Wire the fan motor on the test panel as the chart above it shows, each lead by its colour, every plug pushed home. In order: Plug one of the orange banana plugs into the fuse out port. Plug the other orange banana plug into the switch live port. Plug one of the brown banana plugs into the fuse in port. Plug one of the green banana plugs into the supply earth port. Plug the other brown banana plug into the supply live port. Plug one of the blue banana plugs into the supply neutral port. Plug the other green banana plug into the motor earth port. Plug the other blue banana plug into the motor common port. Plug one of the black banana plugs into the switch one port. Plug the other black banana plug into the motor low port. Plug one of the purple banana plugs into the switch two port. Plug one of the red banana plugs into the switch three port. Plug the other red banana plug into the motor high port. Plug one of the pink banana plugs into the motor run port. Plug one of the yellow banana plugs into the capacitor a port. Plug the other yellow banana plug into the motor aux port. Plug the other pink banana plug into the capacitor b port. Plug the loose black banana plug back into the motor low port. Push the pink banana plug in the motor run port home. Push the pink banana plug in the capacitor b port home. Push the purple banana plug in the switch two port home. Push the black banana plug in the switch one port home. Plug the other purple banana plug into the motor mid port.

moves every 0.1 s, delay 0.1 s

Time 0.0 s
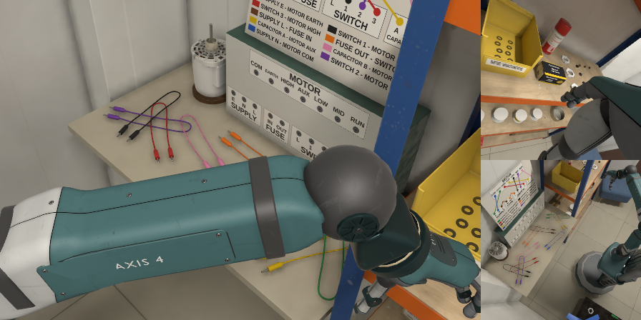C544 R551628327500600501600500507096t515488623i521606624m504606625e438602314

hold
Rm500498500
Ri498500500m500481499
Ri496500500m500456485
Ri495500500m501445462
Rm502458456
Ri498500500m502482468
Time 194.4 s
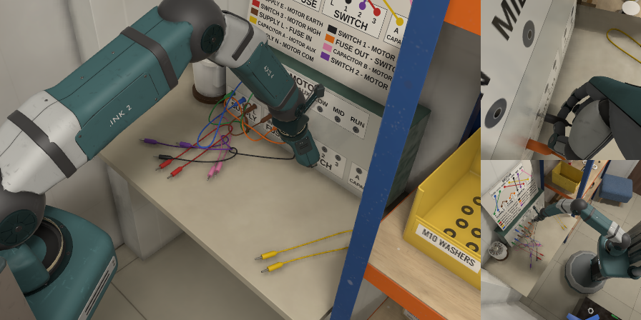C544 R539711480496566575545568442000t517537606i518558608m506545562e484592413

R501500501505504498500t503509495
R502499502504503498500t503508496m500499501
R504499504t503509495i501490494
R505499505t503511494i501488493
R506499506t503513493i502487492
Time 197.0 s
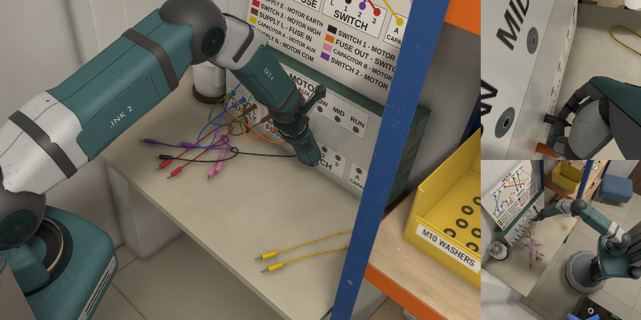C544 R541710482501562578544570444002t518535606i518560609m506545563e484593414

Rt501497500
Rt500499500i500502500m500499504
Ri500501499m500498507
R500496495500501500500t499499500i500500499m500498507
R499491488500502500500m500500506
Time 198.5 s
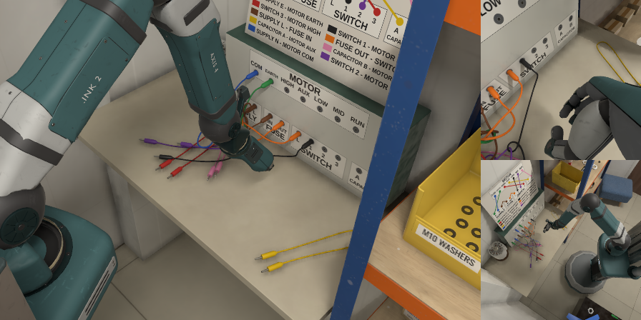C544 R501699464475571566586547482008t517531606i518564608m507543574e468567409

R449500526495455476500
R449501527496456475500
R453510530497460476500
R458522532498465478500
R464532527499474485500
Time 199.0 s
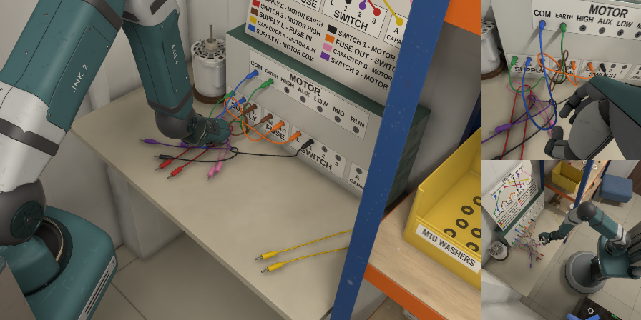C544 R477702475471588537587508549008t517531606i518564608m507543574e458572419

R469535518500485493500
R476531510501493498500
R482524505501496500500
R490515503
R495507502
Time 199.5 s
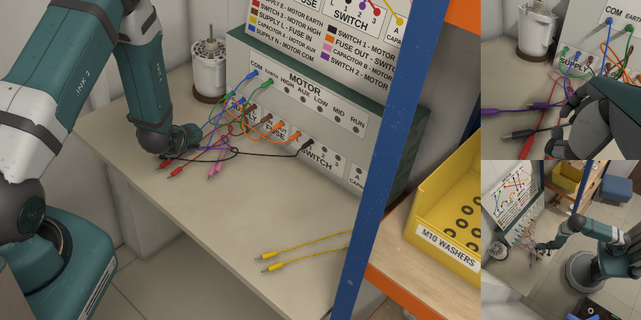C544 R464718482473591531574500567008t517531606i518564608m507543574e454585428

hold
hold
hold
hold
hold
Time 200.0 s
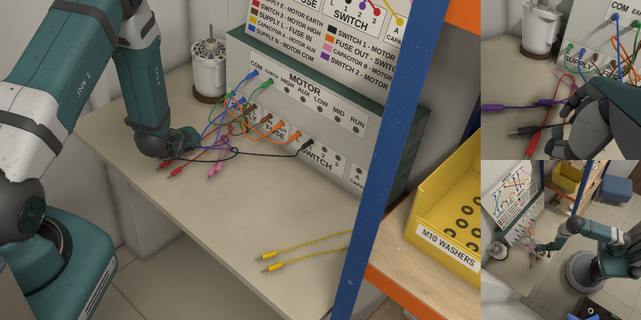C544 R464718482472591531574500567008t517531606i518564608m507543574e454585429

R495502504499498500500t500495501i500504500
R489506508499497500500
R483511513500495500500t500496500
R480515516500495500500
R484519513500496500500
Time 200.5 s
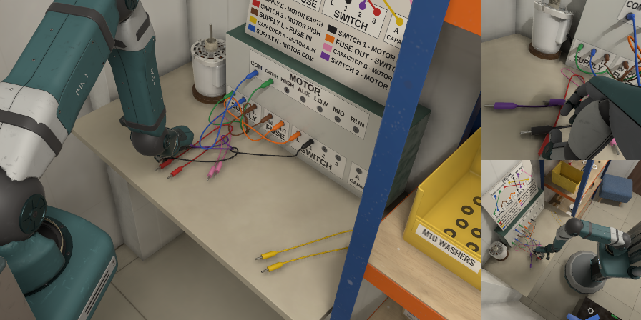C544 R457722487471591528570500571014t517526607i518567608m506543574e450590431

R490521508500497500500
R496518503
R499512501
R500506499
R500502500
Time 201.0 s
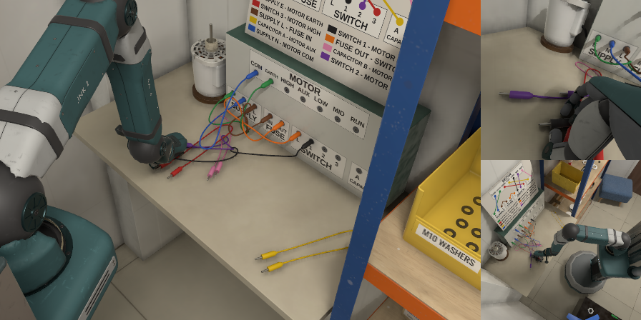C544 R455730489470591527568500573015t518526606i518567608m506543574e449597434

hold
Ri499500500
hold
Rt500505500i500495500
hold
hold
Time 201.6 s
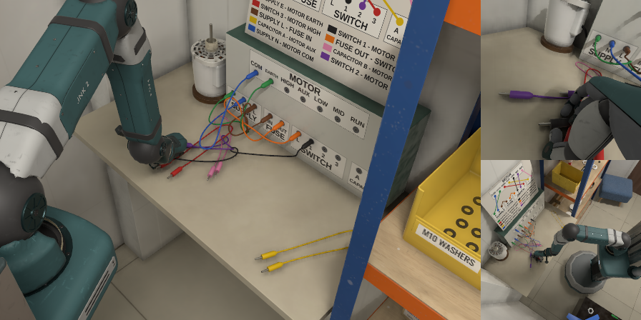C544 R455730489470591527568500573010t518529606i518564608m506543574e449597434

Ri501495500
Rt500502500
Ri501495500
Rt500503500i500501500
Rt500501499i500499499
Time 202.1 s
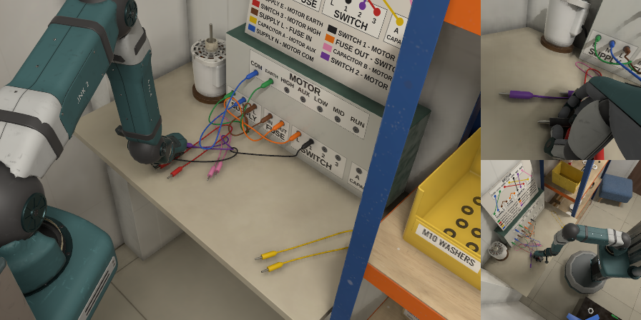C544 R455730489470591527568500573005t518532606i519559608m506543574e449597434

Rt500504498i501495498m500500498
Rt500507497i501491496m500500497
Rt500508497m500500497
Ri501494498m500500497
R500499500t500504499i501497500m500500497
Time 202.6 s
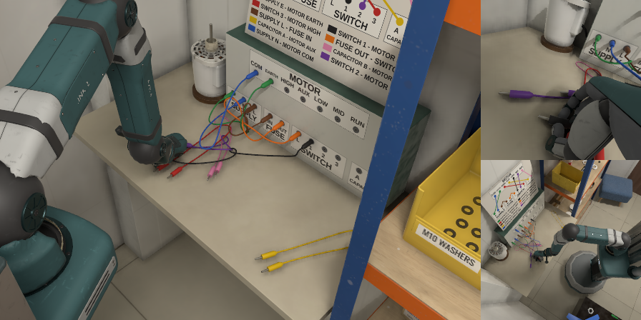C544 R455730489470591527568500573001t518534605i519557606m507544570e449597434

R501496500t500503499m500500497
R501493500m500500497
R500489500t500504498i500495498m500500497
R500488500m500500497
R500488500
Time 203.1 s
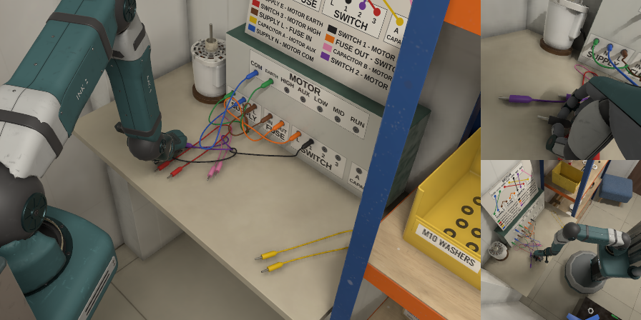C544 R455726489470591527568500573001t518534606i518557608m507544565e449593433

R500490500m500501498
R500494500
hold
hold
R507500495500502500500
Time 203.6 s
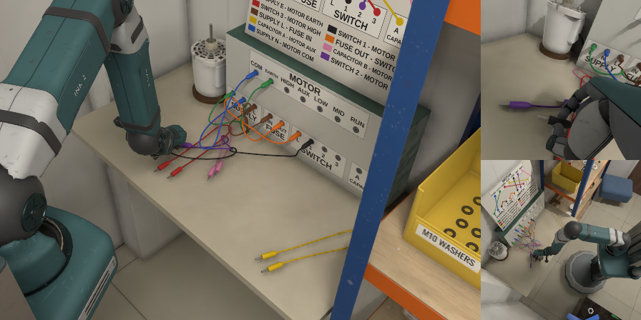C544 R455724489470591527568500573002t518534606i518557608m507545564e448591432

R515498490500504500500t500507497i501493496
R523491485500506500500t501508496i502491495m500500499
R528482482500508501500t501509496
R531471483500512505500
R532463486499517509500t500510495i501491495
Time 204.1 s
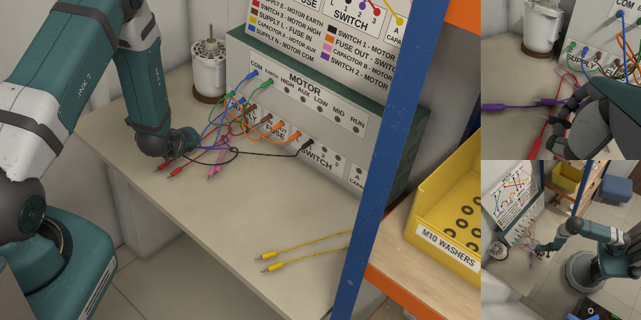C544 R468714481471590532579504561001t518534606i519556607m507545563e455584427

R538466487498525515500t501512494i502489494
R545473486498532520500t501514493i503487493
R550478486499536522500t501516492i503486492
R551478486499537521500t502517490i503485490
R551478485499537520500t502519488i504483488
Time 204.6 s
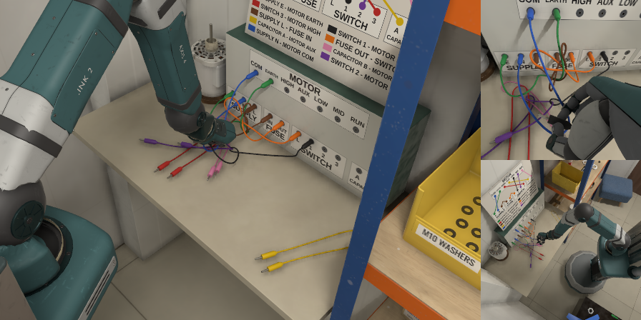C544 R488702476464580548593533515000t518535606i519556608m507545563e463570415

R551477485499537519500
R551478485499537518500
R551478485499538518500
R550478485499538517500
R550478487499537515500
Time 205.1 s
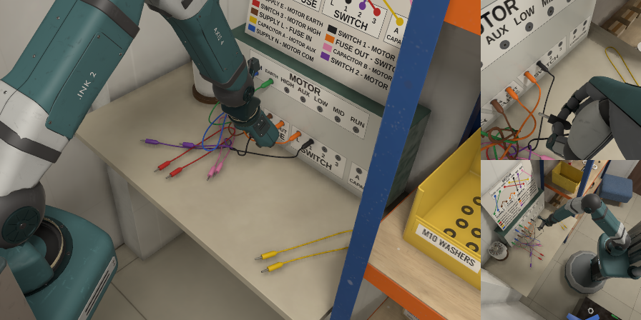C544 R514690471478571567567561457000t519536606i519556608m507545563e470565405

R549481494499532512500
R547487502499526510500
R539495511499515506500
R530501517499506502500
R520503515500501500500
